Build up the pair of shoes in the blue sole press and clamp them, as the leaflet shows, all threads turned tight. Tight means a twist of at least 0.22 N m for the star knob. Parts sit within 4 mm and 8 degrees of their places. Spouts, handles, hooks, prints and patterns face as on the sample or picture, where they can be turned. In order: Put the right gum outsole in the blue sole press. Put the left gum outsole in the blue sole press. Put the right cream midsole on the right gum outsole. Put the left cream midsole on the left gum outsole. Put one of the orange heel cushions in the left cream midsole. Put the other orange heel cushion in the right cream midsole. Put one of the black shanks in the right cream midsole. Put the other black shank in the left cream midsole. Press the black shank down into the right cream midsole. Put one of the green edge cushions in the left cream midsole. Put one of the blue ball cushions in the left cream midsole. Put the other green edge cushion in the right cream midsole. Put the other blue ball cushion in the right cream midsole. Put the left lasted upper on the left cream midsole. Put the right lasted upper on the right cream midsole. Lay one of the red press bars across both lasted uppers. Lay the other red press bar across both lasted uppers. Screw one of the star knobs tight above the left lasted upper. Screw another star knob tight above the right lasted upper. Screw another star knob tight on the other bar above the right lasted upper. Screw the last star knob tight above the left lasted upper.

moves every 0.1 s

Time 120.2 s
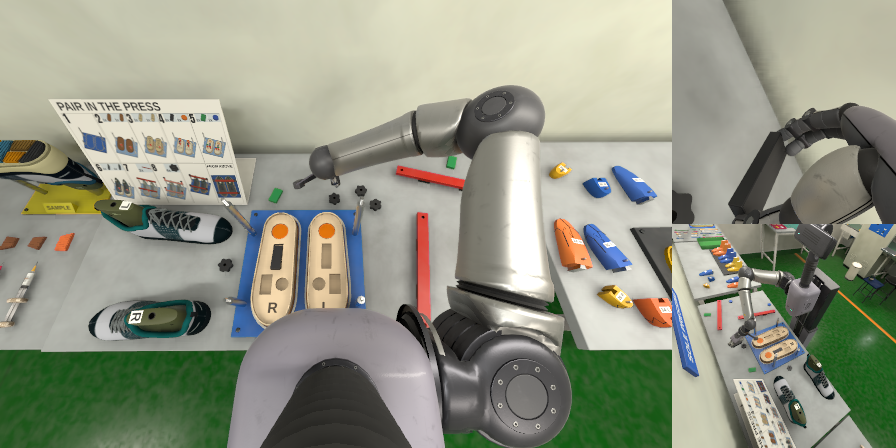C566 R499636349524597504489499599063t513502605i520580605m506576605r492534549e551551306 E500566

R475491448500503500500e484493500
R487495468e490496500
R495498487499501500500t502512500i499492501r499501499
hold
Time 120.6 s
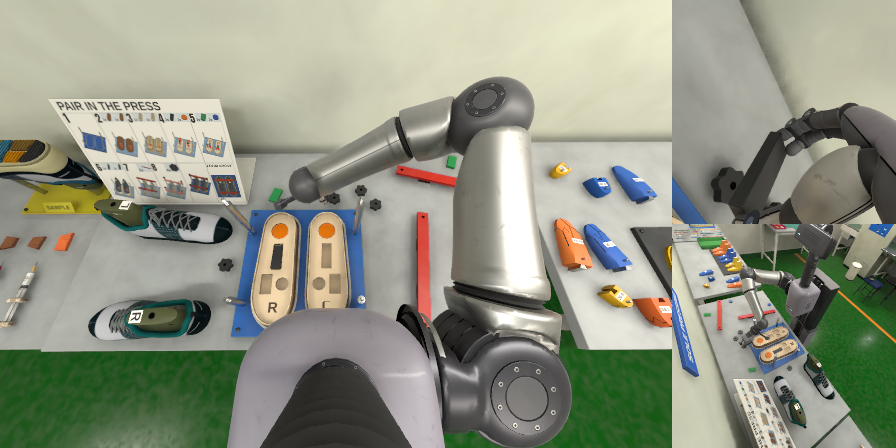C566 R492634336524597503492499600063t513502605i520580605m506576605r492535547e547549306 E500566

hold
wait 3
R500500500
hold
hold
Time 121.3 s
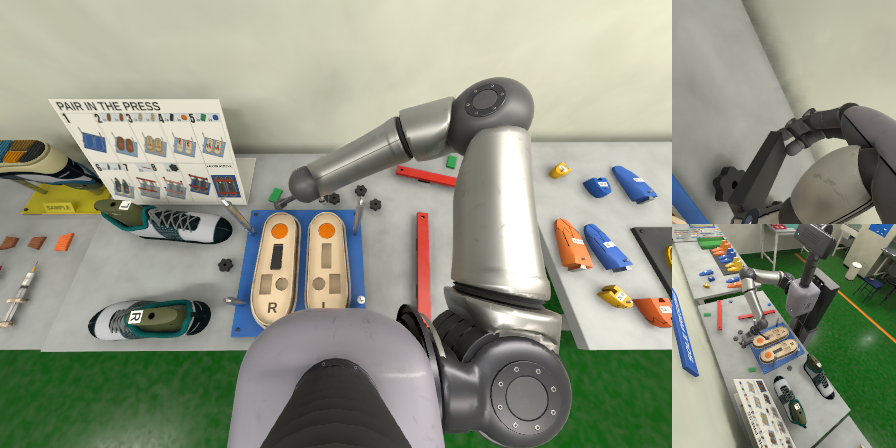C566 R492634336524597502492500600063t514502605i520580605m506577605r491536547e547549306 E500566

B499500501
B499500502
B499500503
hold
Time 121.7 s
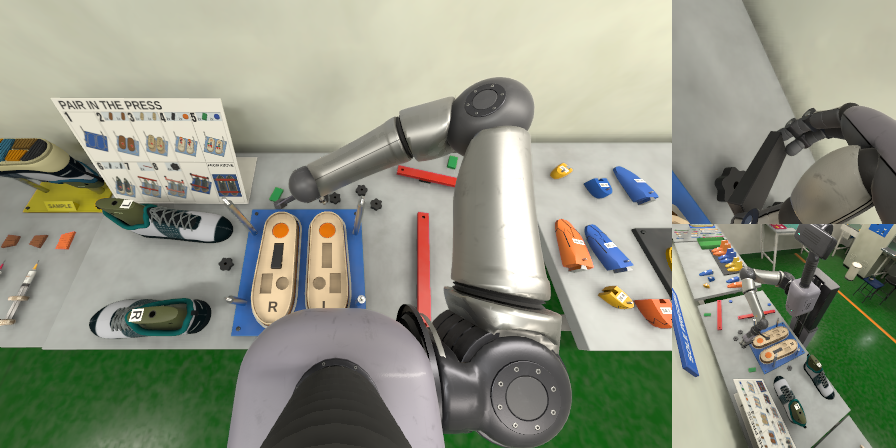C566 R492634336524597502492500600063t514502605i520580605m506577605r491536547e547549306 E500566

hold
hold
R501500477500501500500
R502501453500503500500
R503502430500504500500e491499500
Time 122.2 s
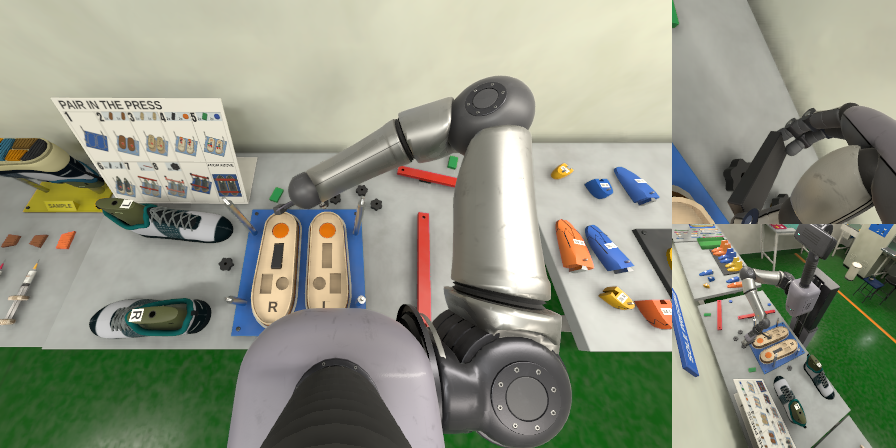C566 R493634330523597502493500600063t514502605i520580605m506577605r491536547e547548305 E500566

R504504421500505500500e484504502
R505508418500504500500e475511503
R505512423500504500500e468518504
R503519440500503500500
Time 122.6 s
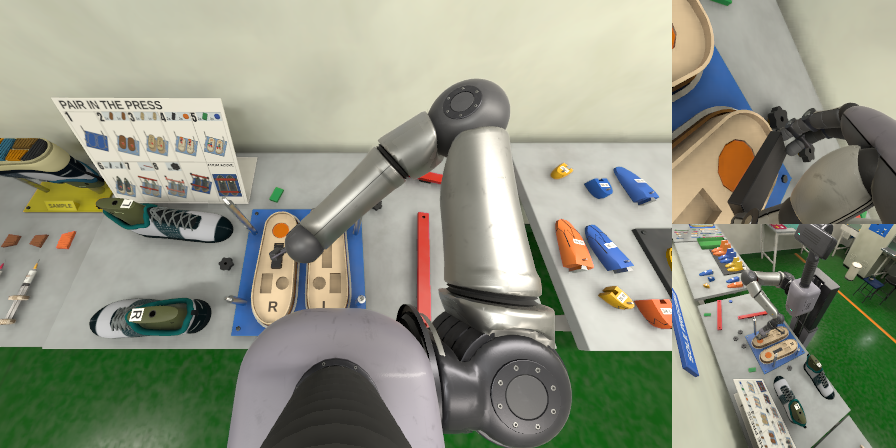C566 R494637301523597501499499600063t514502605i520580605m506577605r491536547e537553307 E500566

R502523460
R501518479499502499500
R500510491t500511501i499491501
hold
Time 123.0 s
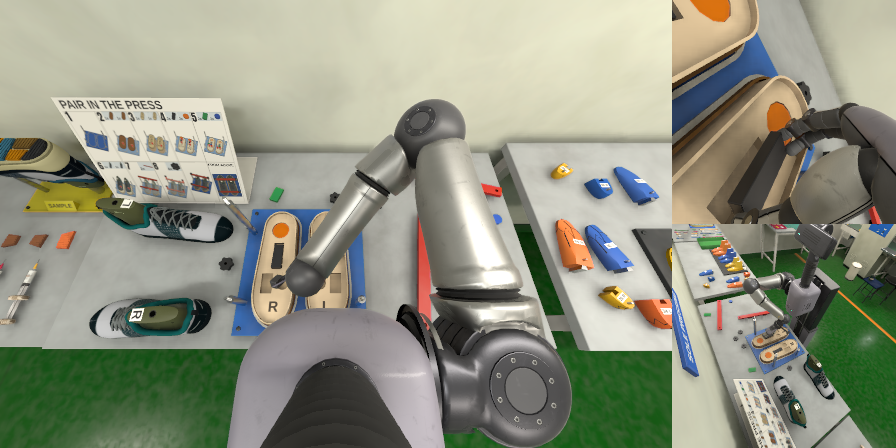C566 R494643293524597500501499600063t514502605i520580605m506576605r491536547e533557308 E500566

R500500500500500500500
hold
hold
hold
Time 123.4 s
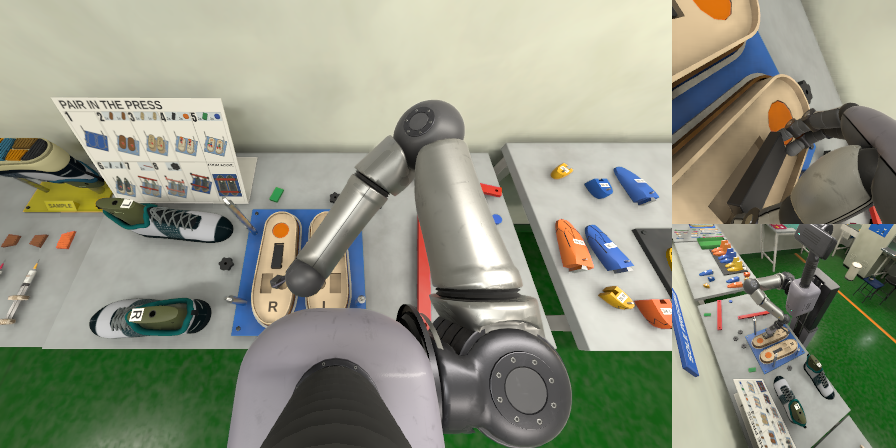C566 R495643293524597500501500600063t513502605i520580605m505576605r491536547e533557308 E500566

hold
R500500500500501501500
R501501500500501503500
R502501500500502505500
R502502500500503506500
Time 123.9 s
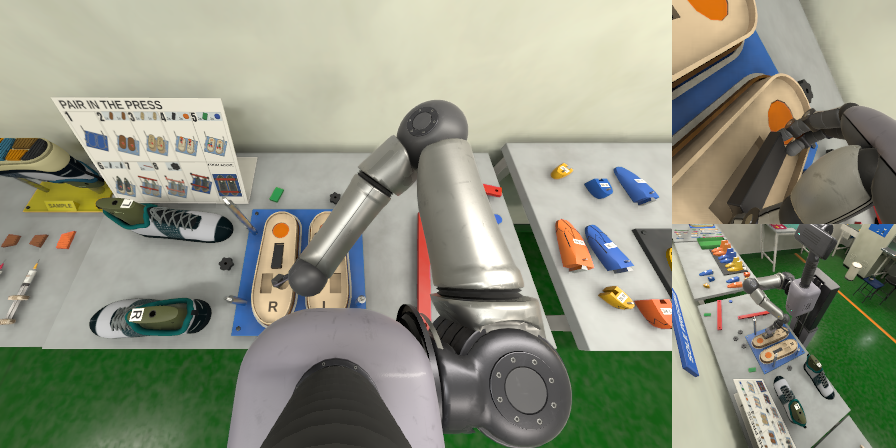C566 R495643293520598500502499600063t513502605i520580605m505576605r491536547e534557308 E500566

R502504500500503505500
R502507501
R501509501501501502500
R500509500
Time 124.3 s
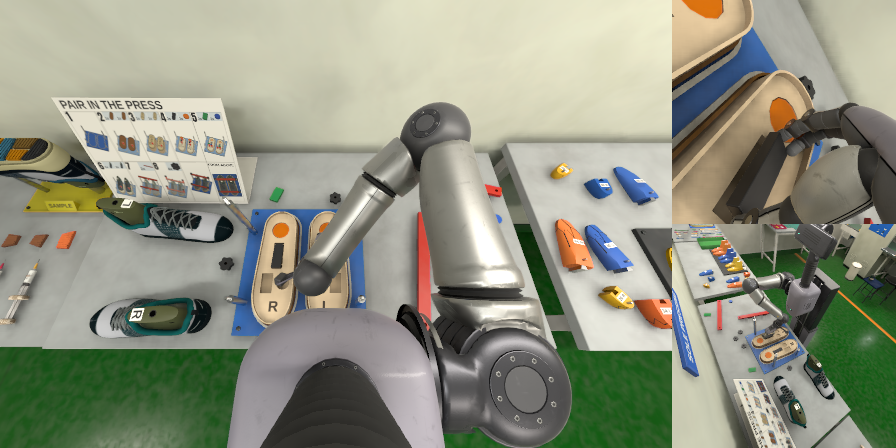C566 R495645294516599501505498600064t513501605i520579605m505576604r491536547e535559309 E500566

hold
R501507500
hold
hold
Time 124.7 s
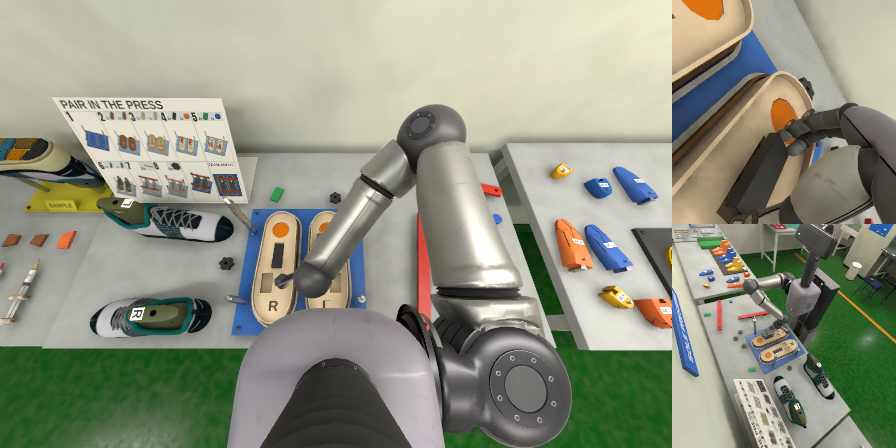C566 R495645294516599503505497600064t513501605i520579605m505576604r491536547e534559309 E500566

R502503500
R502500501
R504500502499501500500
R504502502500502500500
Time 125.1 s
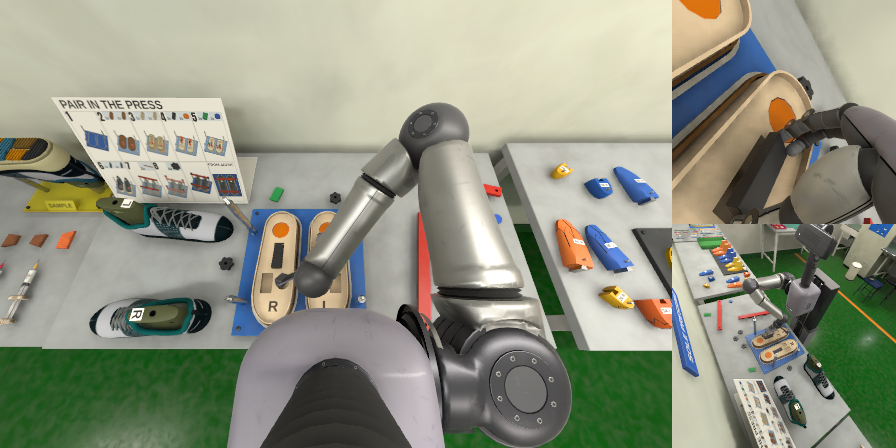C566 R496645294516599502505497600064t513501605i520579605m505576605r491536547e535559308 E500566

R504504501
R502506501
R502506501
hold
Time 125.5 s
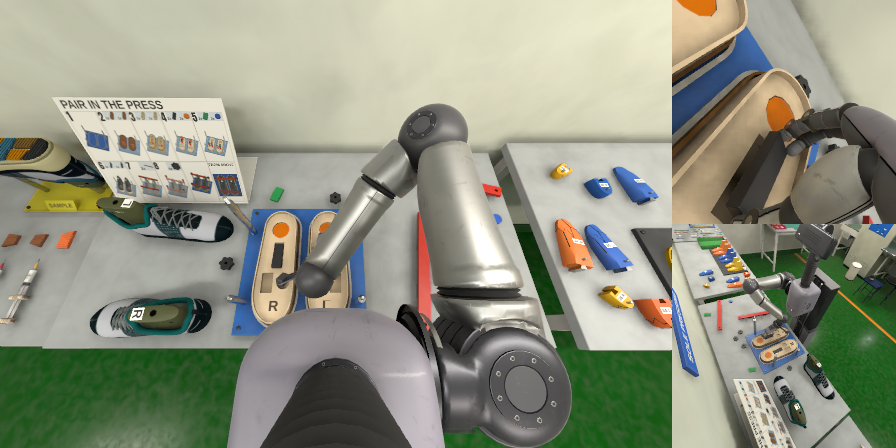C566 R496645294515599503506496600064t513501605i521579605m505576604r491536547e535559309 E500566

R502506501
hold
hold
R502502501
R502500501499501500500
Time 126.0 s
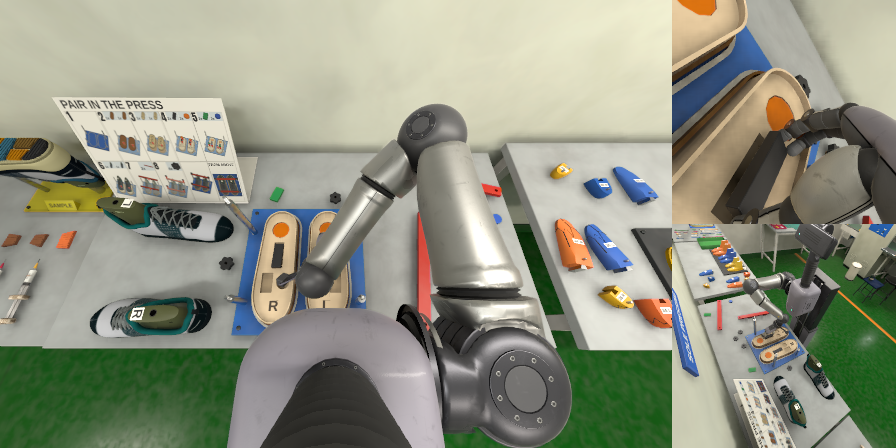C566 R496645294516599504506495600064t513501605i521579606m505576604r491536547e535559309 E500566

R503501502
R503503502500501500500
R503505502500501500500
R502506501
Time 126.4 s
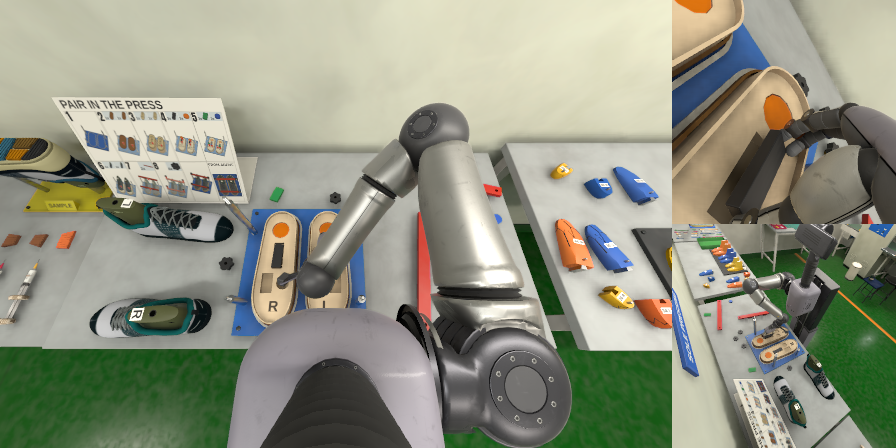C566 R497645294515599504507495600064t514501605i520579606m505576605r491536547e535559309 E500566

R502506501
Rt500512500i498493501
hold
hold
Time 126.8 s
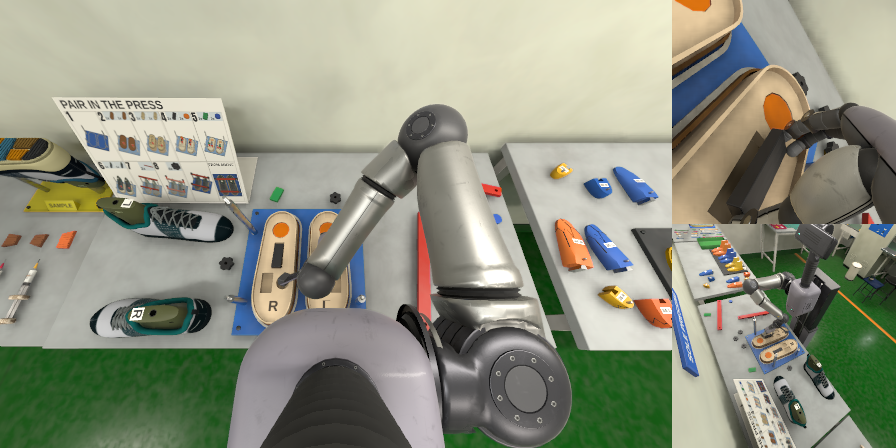C566 R497646295515599504507494600064t514501605i519578606m505575604r491536547e535559309 E500566

hold
R501502502
R501500502498500501500t499513500i499494500m501499501
R502499502496500502500e514498501
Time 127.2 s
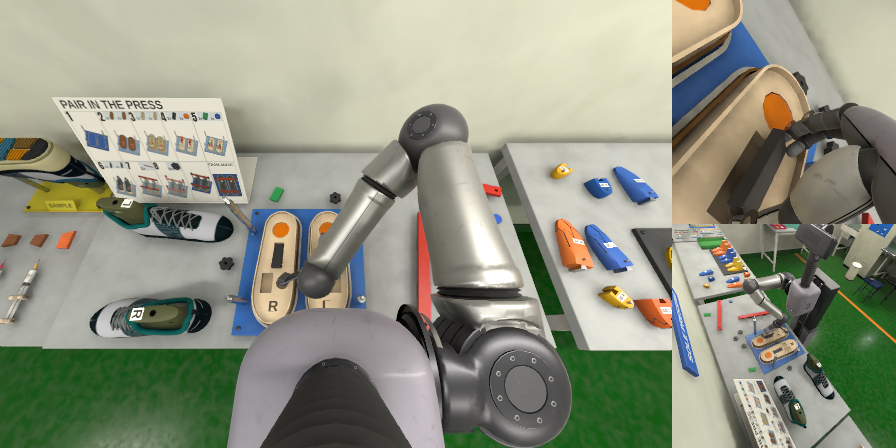C566 R497645295515599504507495600064t514501605i519579606m505576605r491536547e535559309 E500566

R502499502495500503500
R502501502494500503500
R502503501495499503500
R501505501
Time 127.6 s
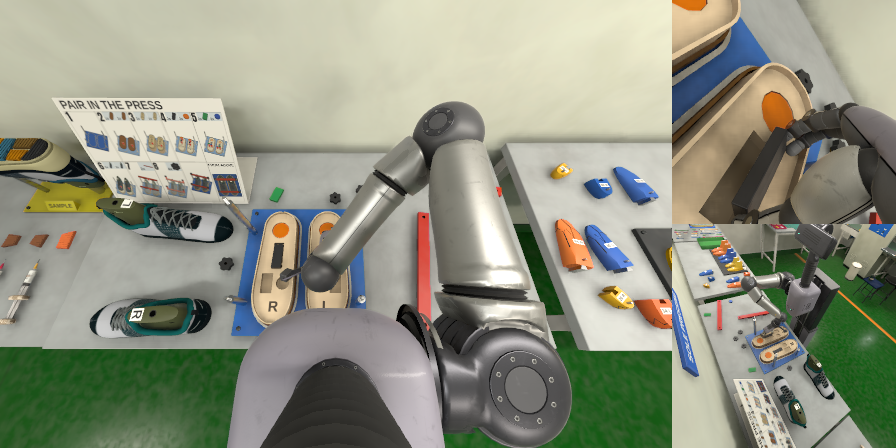C566 R498645295511599499507501600064t513502605i519580605m505576605r491536547e540558309 E500566

R501507500
hold
hold
hold
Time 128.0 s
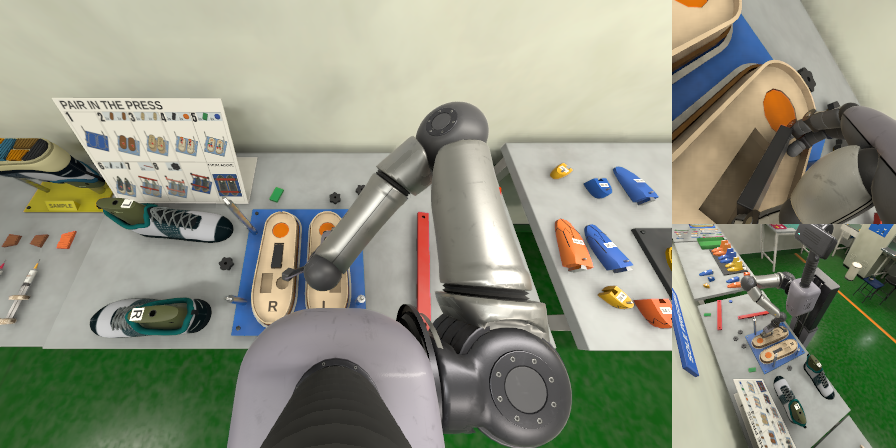C566 R498646295510599498507501600063t513502605i519580605m505576605r491536547e541558309 E500566

R499503500499500498500t499511500i500491501m501498501
R498501500499500496500
R497501500499500493500
R496501499499500490500
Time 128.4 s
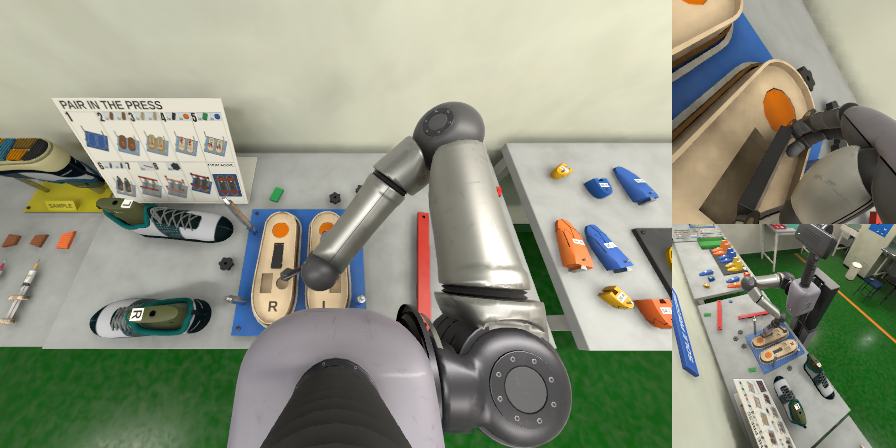C566 R498646295514599498508501600063t512502604i519580605m505576605r491536547e539558309 E500566

R495501498499500486500
R495501498499499483500
R494500497499499481500
R494500497499499480500
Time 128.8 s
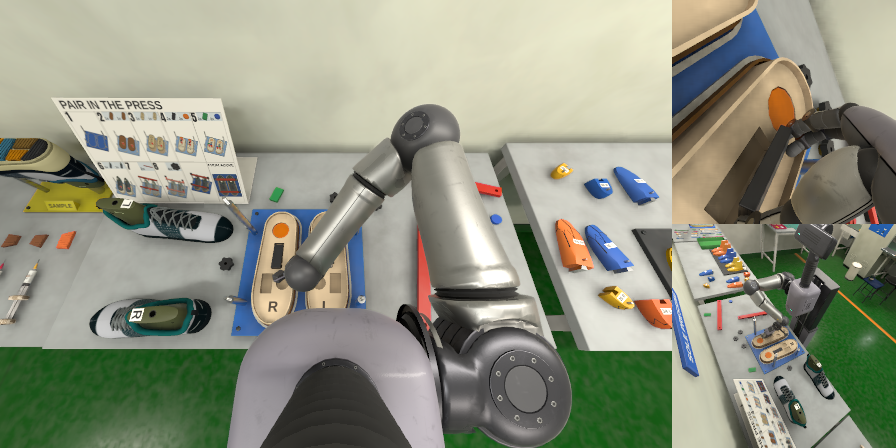C566 R497646294531595497507500600063t511502604i520580605m505576606r491536547e531559308 E500566

R494501496499500479500t502510501m501498500e469511495
R494501497500500479500
R494501497500500480500
R494501497500500481500
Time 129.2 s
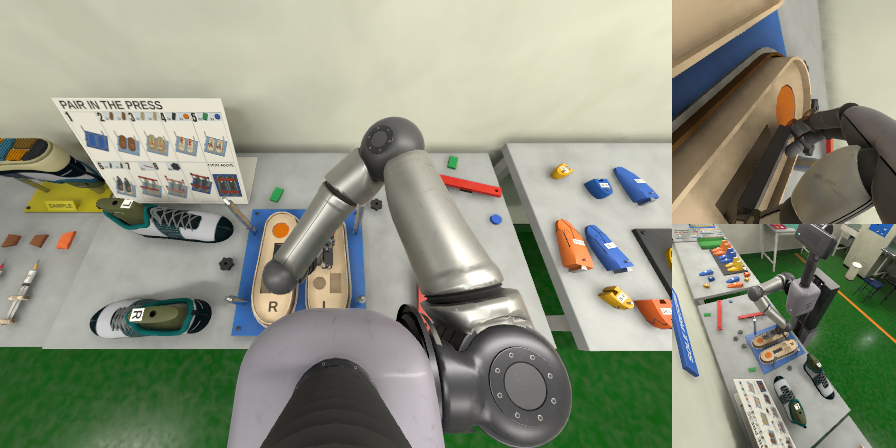C566 R496646293554584497507499600063t512502605i520580605m505575606r491536547e520563306 E500566

R495501497500500483500
R496502497500500485500
R498503498500500489500
R498503499500499493500
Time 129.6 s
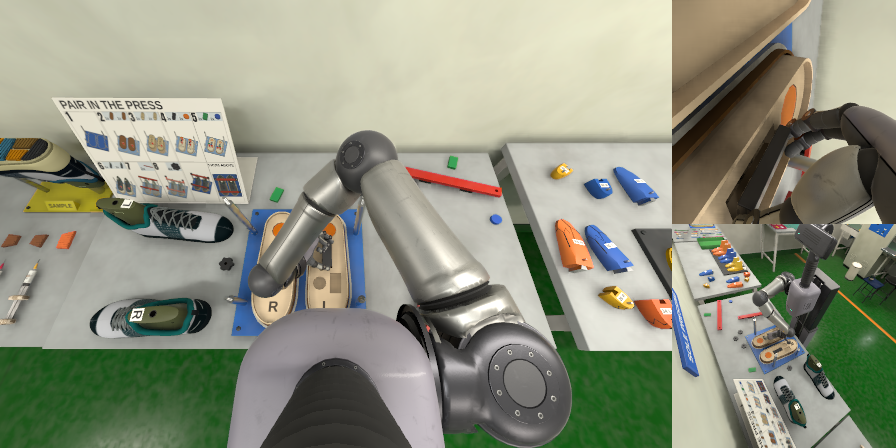C566 R495646293569572496507498600062t512502605i520580605m506575606r491536547e511566303 E500566

R499502500500499496500t502511500
Ri499492501
hold
hold
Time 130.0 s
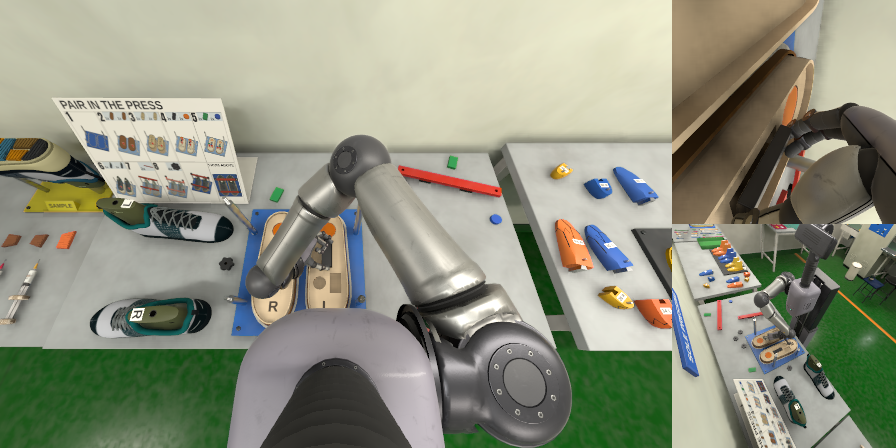C566 R495646293571570497506498600062t513503605i519581605m505575606r491536547e510566302 E500566

Rt500505500i500496500
R501501500t499500500i500499500m501500500
Rt500498500i500501500m500502500
Rt500497500i500503500m500503500
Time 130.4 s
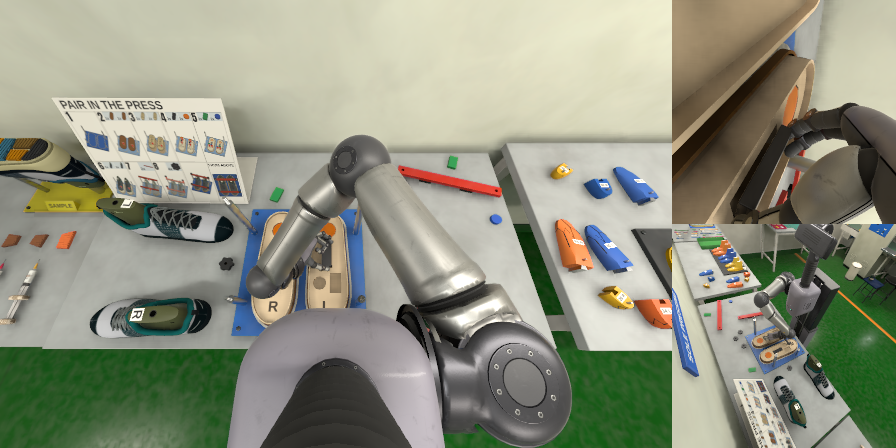C566 R495647293571571497506498600065t513500605i518582605m506575606r491536547e510566302 E500566

R500501500t500496500i500504500m500505500
Rt500495500i501505500m500509500r500499502
Rt500496500i502505500r500498505
Rt500497500r501498506
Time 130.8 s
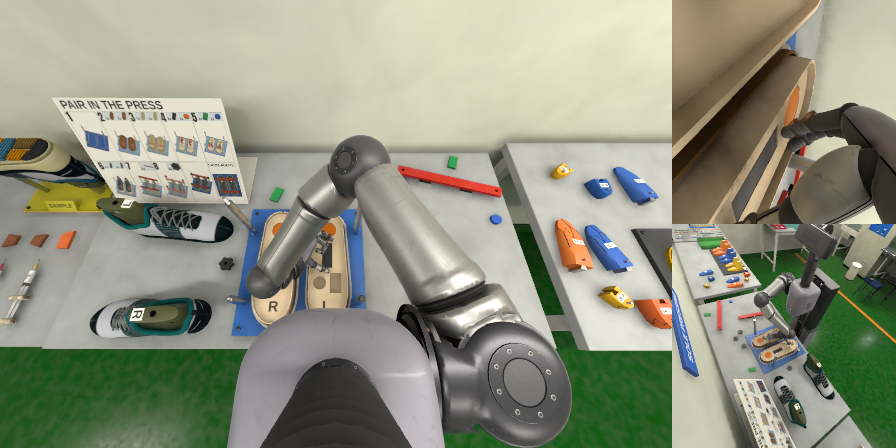C566 R495647293571571497506498600077t513496605i519587605m506583606r491535549e510566302 E500566

Ri502501500r501499505
Rr500500504
Ri502501500
R500499500499500501500r500500502
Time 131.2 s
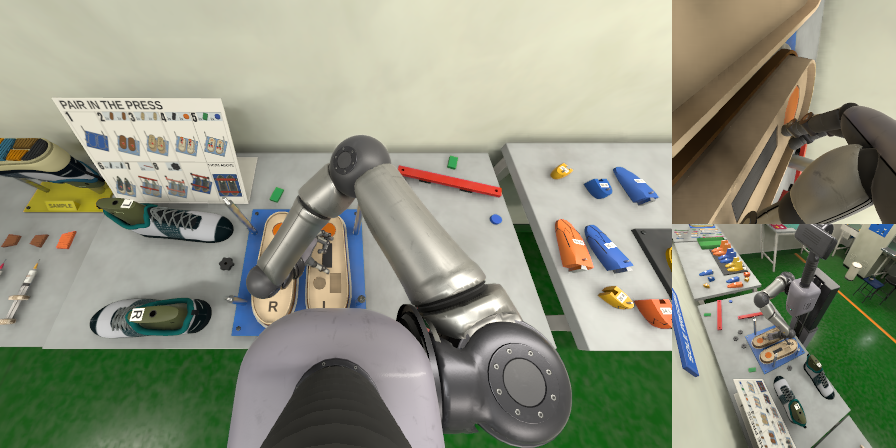C566 R495647293571571497506498600079t513494605i520587605m506585606r491534555e510566302 E500566

R498492500499500504500i502500500e509497504
R496485500500500508500e514490506
R491481500500499512500
R487480499500499515500i499498500
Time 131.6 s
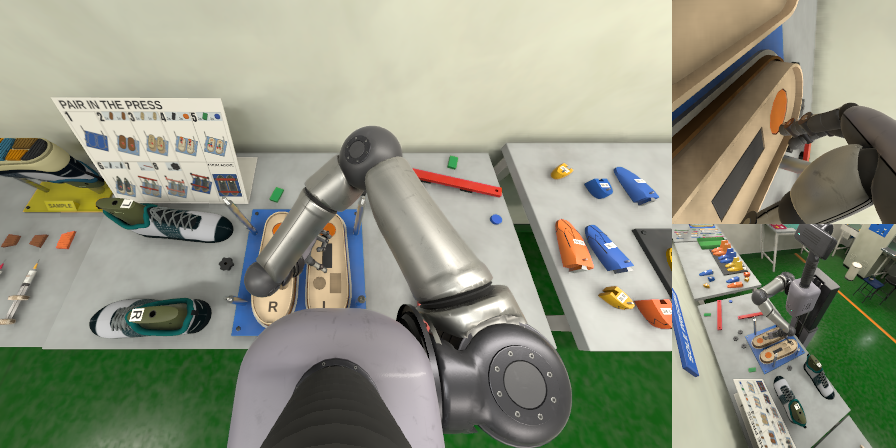C566 R493642293563577497506499600079t513494605i521586605m506585606r492534555e514564304 E500566

R482482499500499517500
R478484499500499519500
R474488499500498520500
R472490499500498521500
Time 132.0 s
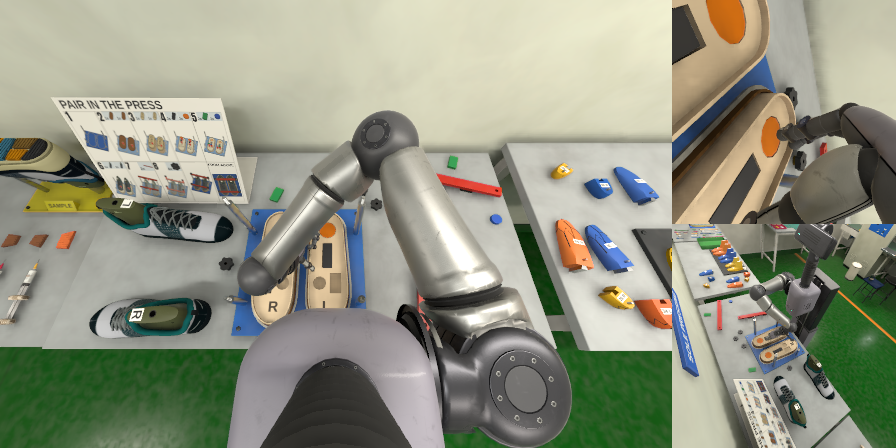C566 R485638293545589498504500600076t513494605i520581607m506585606r492534555e518559305 E500566

R471493499500498521500e509499503
R470495500500499521500
R470499499500499521500
R470502499500498520500
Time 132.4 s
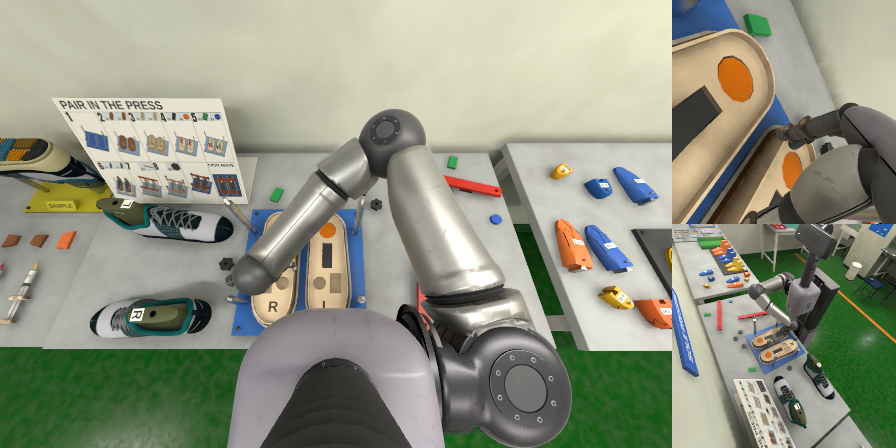C566 R474637293521598499503500600076t513494605i520581607m506585606r492534555e520559305 E500566

R472505499500498518500
R474507499500498516500
R477511499500499513500e498513501
R480513499500499510500
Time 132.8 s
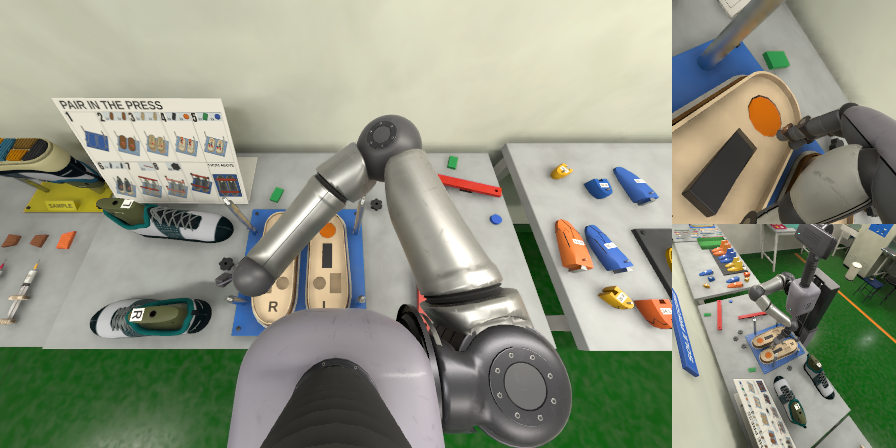C566 R464640293503600499501501600076t513494605i520581607m506585606r492534555e520561306 E500566

R485516500500500506500
R490518499
R495516500
R498511499
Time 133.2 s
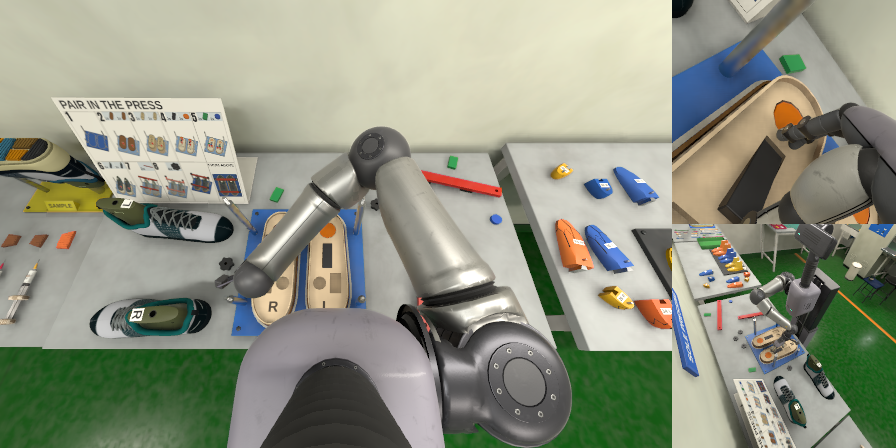C566 R461646293500600499501501600076t513494605i520581607m506585606r492534555e517566305 E500566

R499506501
R500503502
R500501503
R500500503
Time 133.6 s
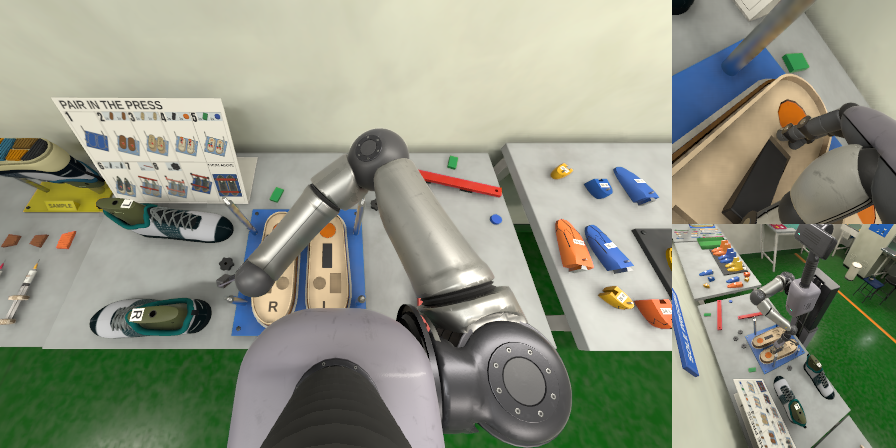C566 R461646293500600499501501600076t513494605i520581607m506585606r492534555e517566305 E500566

R500500503
R500500503
R500500503
hold
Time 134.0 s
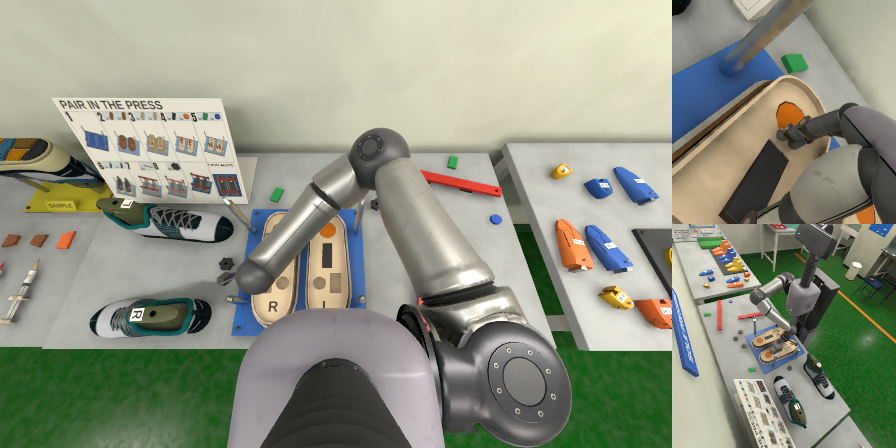C566 R461646294500600499501501600076t513494605i520581607m506585606r492534555e517566305 E500566

Rm500500499
hold
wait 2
R500490501t500508500i500498499m500494501
R499482505t500511500i500494499
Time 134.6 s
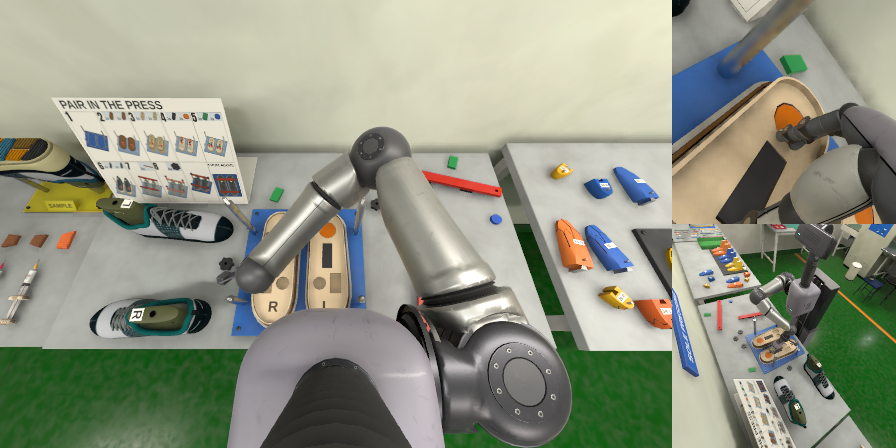C566 R461644295500600499501501600066t513501605i520578607m506580606r492534555e518564305 E500566

R497480520500498500500
R494486534500495500500t500502500m500496500e516489504
R493492543500487500500t500501500i500502499m500496500e522489505
R493495542500478500500t500499500m500499500e525490505
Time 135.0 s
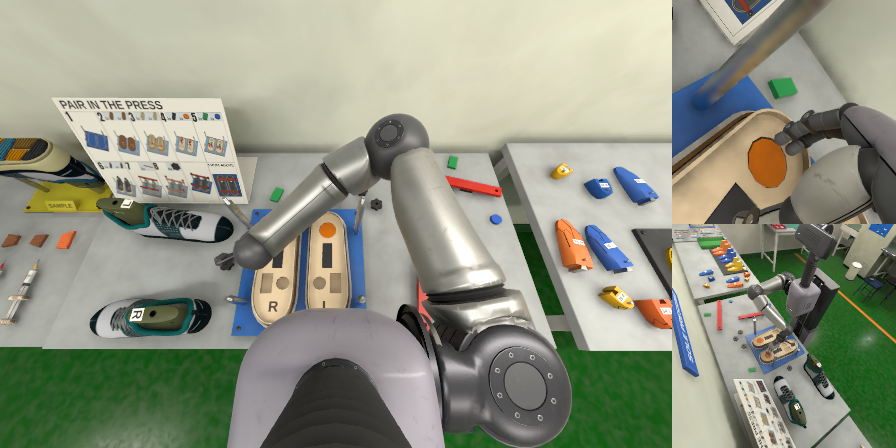C566 R459641306500600499492501600060t513504605i520576606m505576606r492534555e522561306 E500566

R494497538501471500500t500504500i500501500m500500499r500500499e528490505
R495497532501467500500t500501500i500499500m500498500r499500500e528490504
R495498530501467500500t500502500i500500499m500498500r500500499
R495499529501466501500t500506500i500497500m500495500r500500499
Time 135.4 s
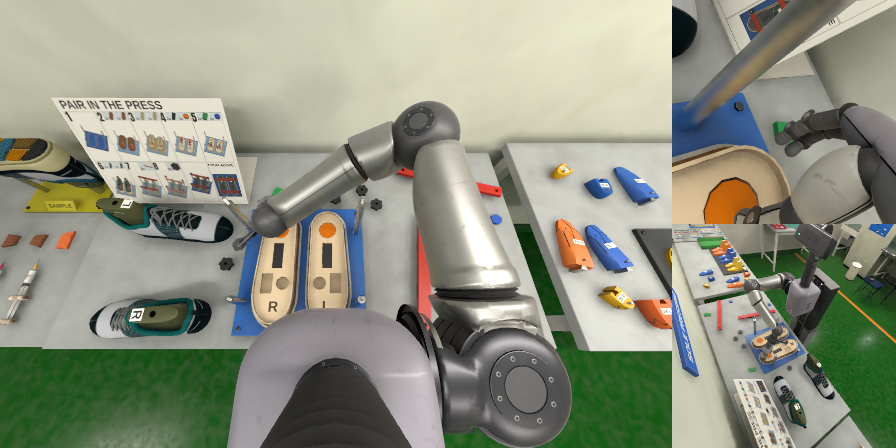C566 R457640317500600500456500590057t513506605i520576605m505575605r491534555e531558308 E500566

R495500528500467500500t499500500i500501500m500499500r500500501
R496500528500466500500t499498500i500499500r500500501
R496500528500467500500
R495500528500467500500
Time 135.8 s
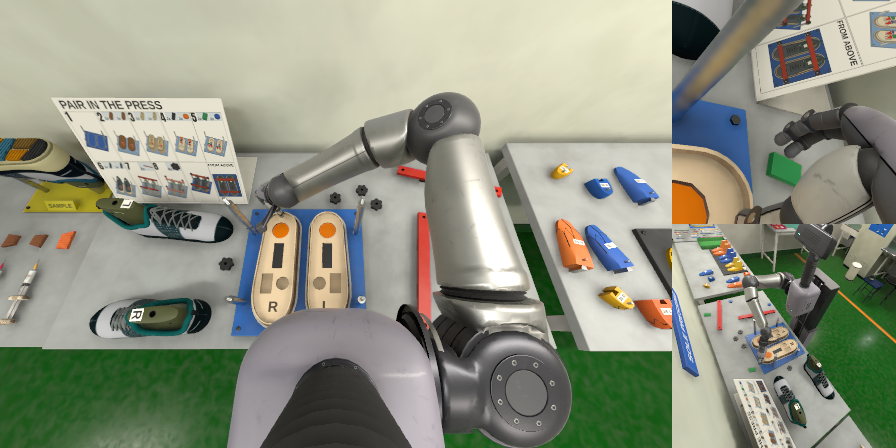C566 R456640327501600500425501566056t512505605i520574605m505574605r491534555e536555308 E500566

R495500526500471501500
R495499525500476501500e483487495
R494498524501480501500e495504500
R492500530502484501500e507531507
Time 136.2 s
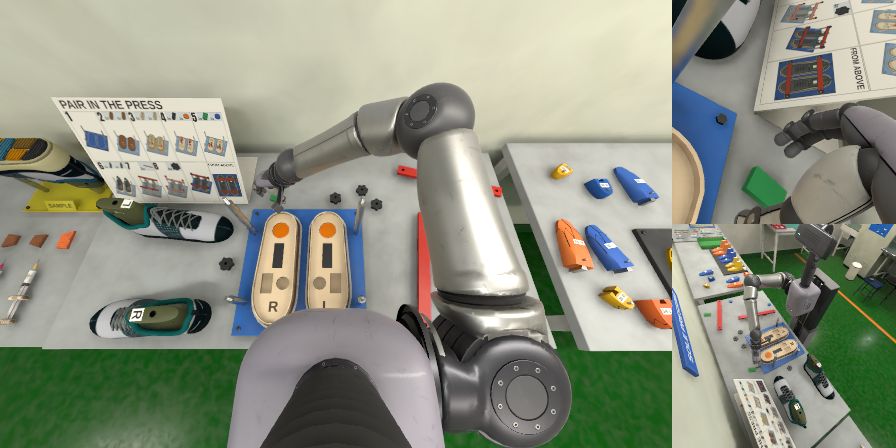C566 R454640337500600500408500540057t512505605i520574605m505574605r491534556e533554307 E500566

R492504540501489501500e512551509
R495507537
R498505524500497500500
hold
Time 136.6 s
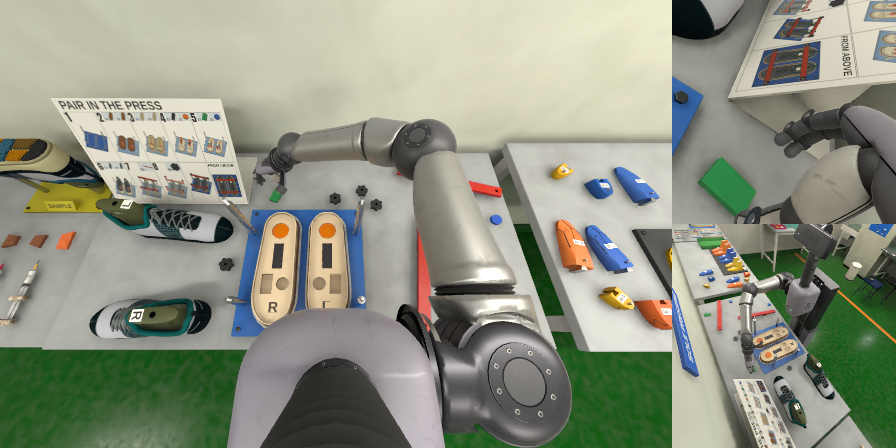C566 R453642347500600500406500535057t512505605i520574605m505574605r491534556e534565308 E500566

hold
hold
R500502499500500500500t500498500i500499500m500499500
R499514499t500502500i500495500m500495500
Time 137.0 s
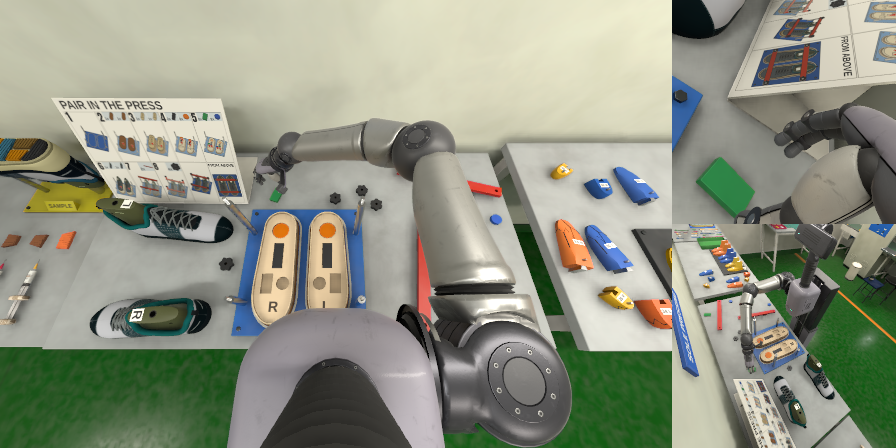C566 R453643347500600500406500535057t512504605i520574605m505574605r491534556e534566309 E500566

R499526498500501500500
R499532498i500495500m500495500
R499529499t500503500i500495500m500495500
R499523499500500500500i500495500m500495500
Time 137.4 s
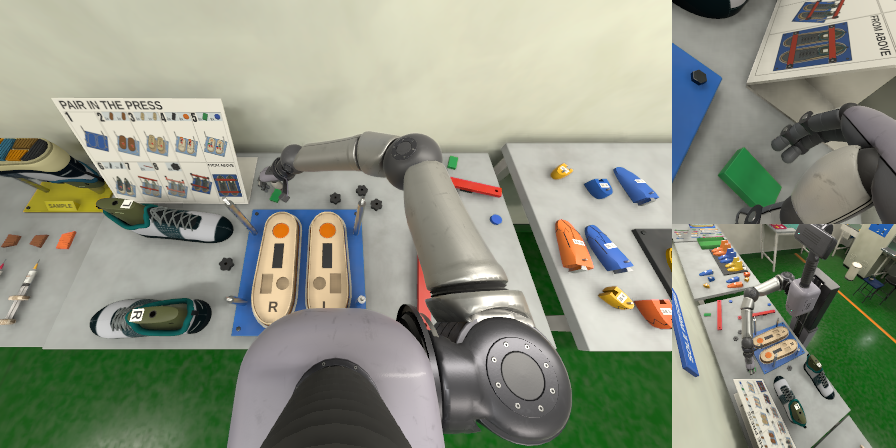C566 R453653347500600500407500535047t512507605i520567605m505567606r491534556e532572308 E500566

R500517499t500503500i500495500m500495500
R500509499t500503500i500495500m500494500
Rt500503500i500495500m500495500
Rt500504500i500495500m500494500
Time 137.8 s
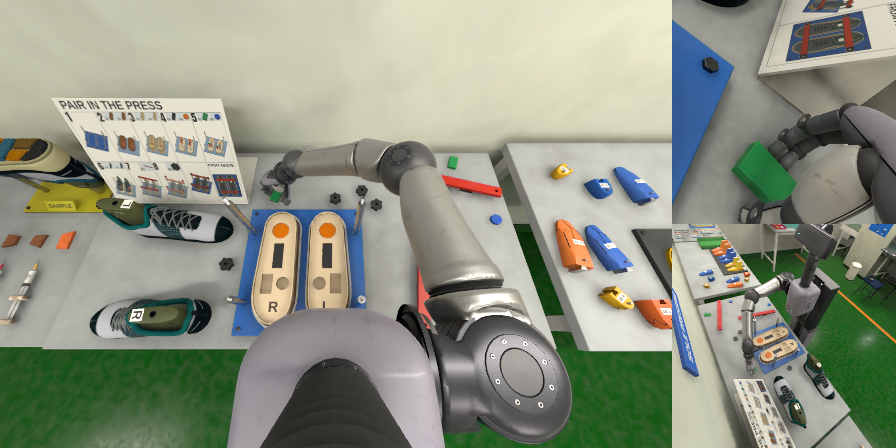C566 R453656347500600500406500535037t512511605i520561605m505560606r491534556e531575308 E500566

Rt500504500i500495500m500494500
Rt500505500i500495500m500494500
Rt500506500i500495500m500494500
Rt500506500i500495500m500494500
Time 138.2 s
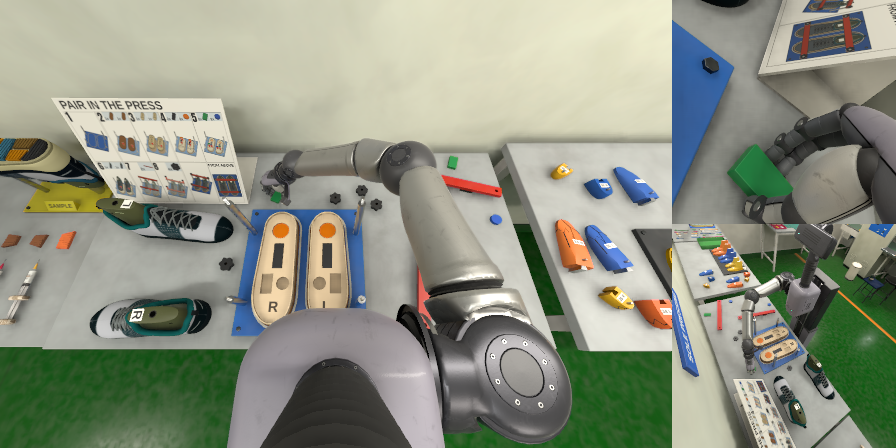C566 R453656347500600500406500535026t512516605i520555606m505553606r491534556e531575308 E500566

R500498500t500502500i500495500m500499500
R500492500t500504499i500499500m500498499
R500483500t501509498i500498499m500496498r500500499
R501468499t501513497i499496498m500494497r500500497
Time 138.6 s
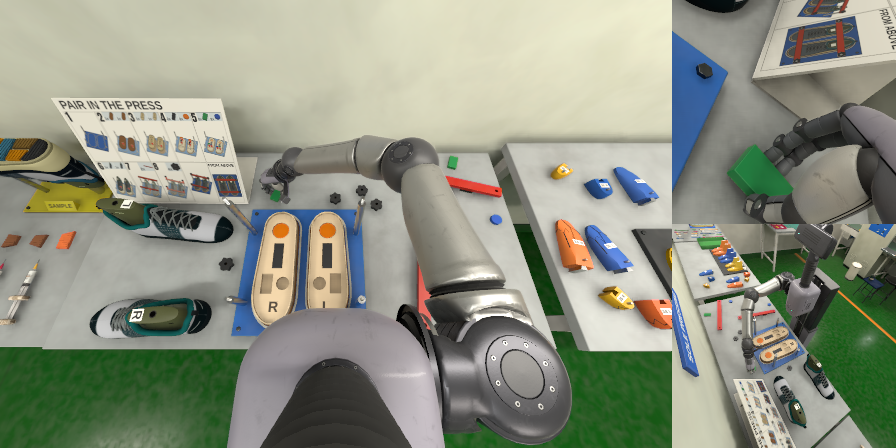C566 R453653347500600500406500535024t513517605i520554606m506553606r491534555e531574308 E500566

R503456498500499500500t501514497i499494498m499493497e513470502
R508441497e522462501
R514431496500498500500r500500498
R522424495500497500500r500500498
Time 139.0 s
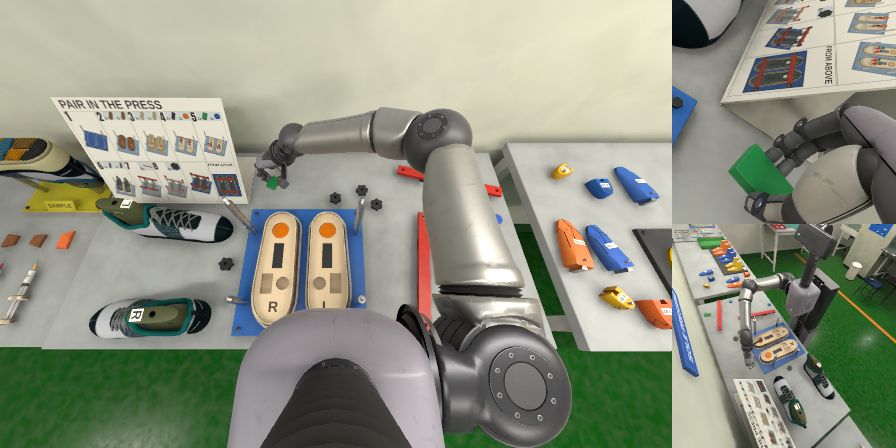C566 R456633346499600500406499534023t513518604i520554605m505553605r491534552e538561308 E500566

R530425493500496500500
R539429491499496500500r500500498e549465488
R547434490500495500500e554473485
R555442489499494499500e558481481
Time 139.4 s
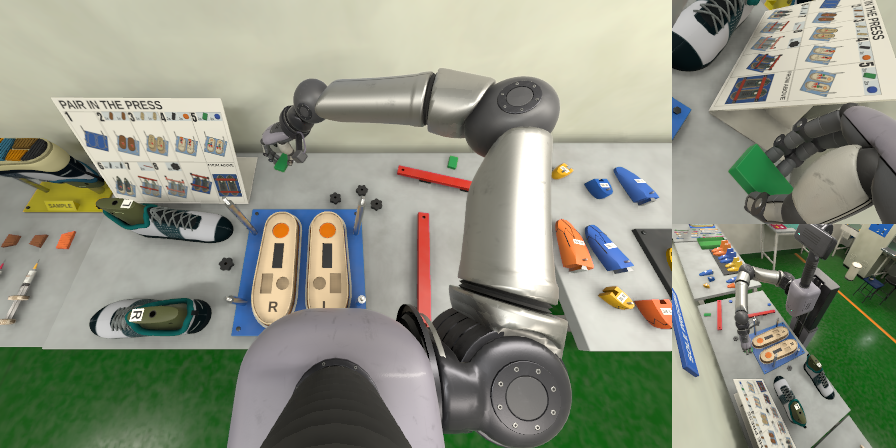C566 R469609344499600500404499529023t513518604i520554605m505553605r491534550e553548305 E500566

R561449487500494499500r500501498e559486477
R567458486499494499500
R571466485500494500500
R570476486499494500500
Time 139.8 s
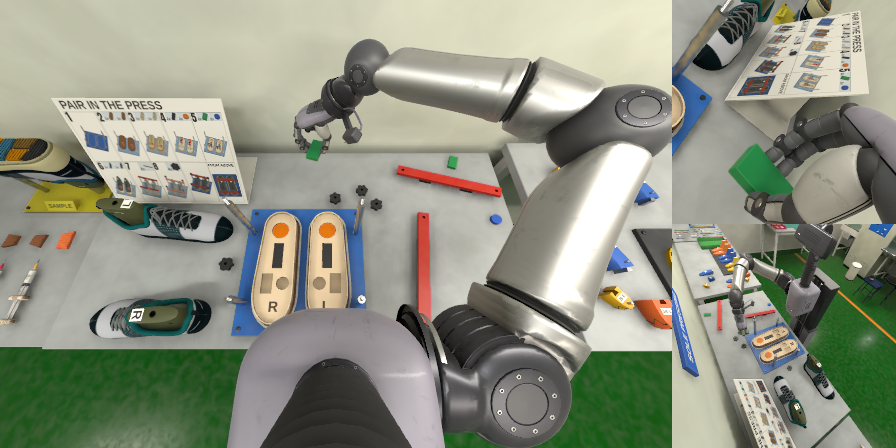C566 R492595339499600501403499523023t513518604i520554605m505553605r491535548e574544296 E500566

R563485487499494500500t500512498r500501499
R543493491
hold
hold
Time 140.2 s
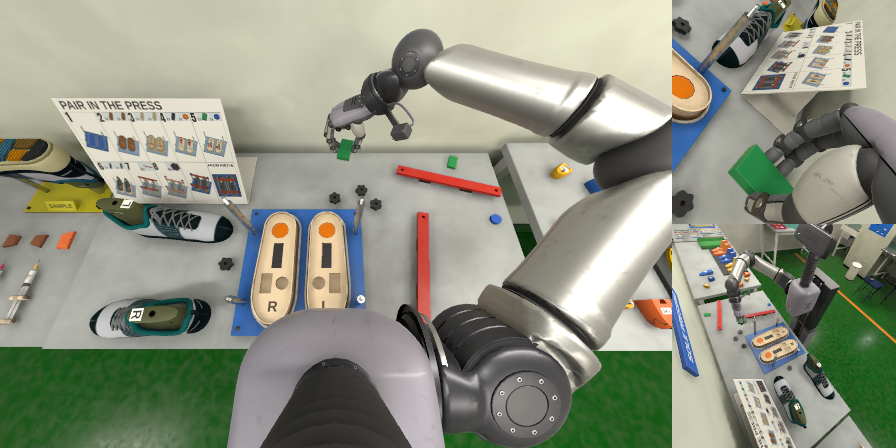C566 R506592336499600500402499518023t512518605i520554605m505553605r491536547e586546287 E500566

hold
hold
hold
B498504500
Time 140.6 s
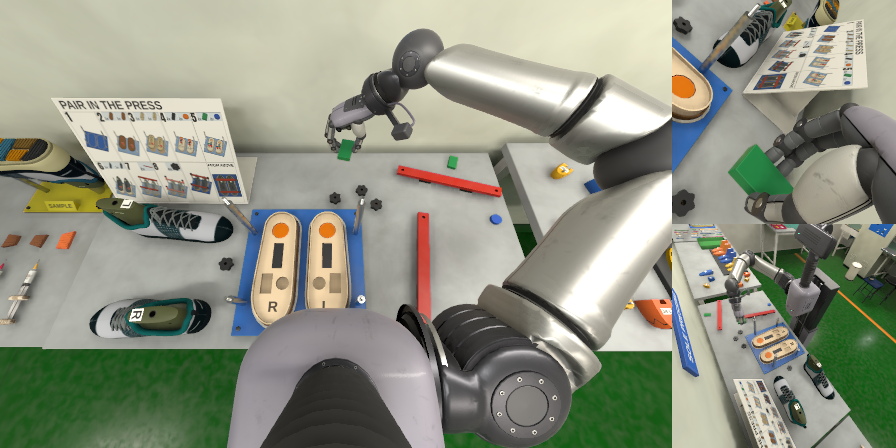C566 R506592336499600500402500518023t512518605i520554605m505553605r491536547e586546287 E500566

B494511500
B490520500
B486528500
B482536500
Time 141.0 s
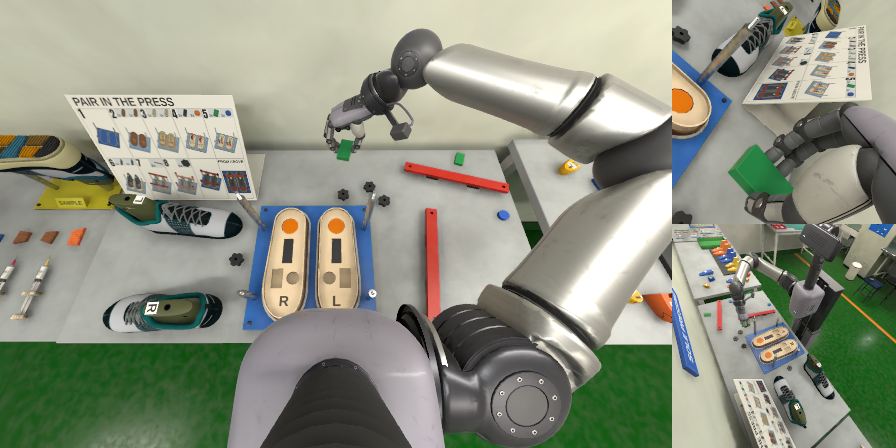C566 R505592336499600500402500519023t512518605i520554605m505553605r491536547e585546287 E500566

B478542499
B475548499
B473554499
B471558500
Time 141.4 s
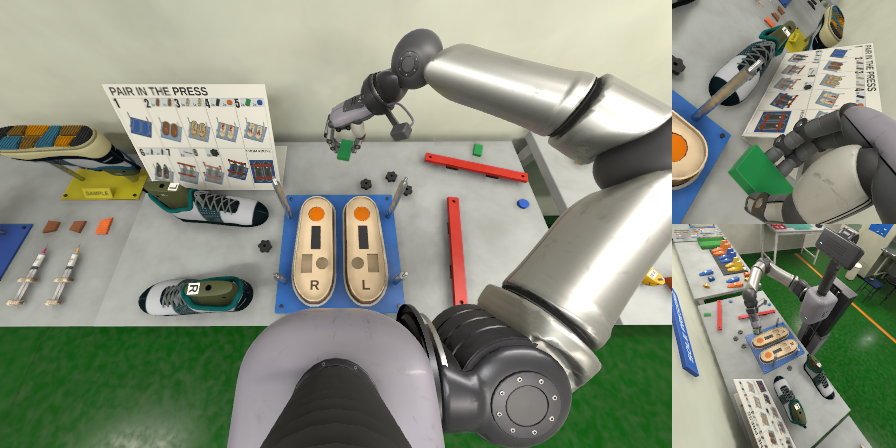C566 R505592336499600500402499518023t512518605i520554605m505553605r491536547e588546288 E500566

B469561500
B467564500
B467566499
B467566499
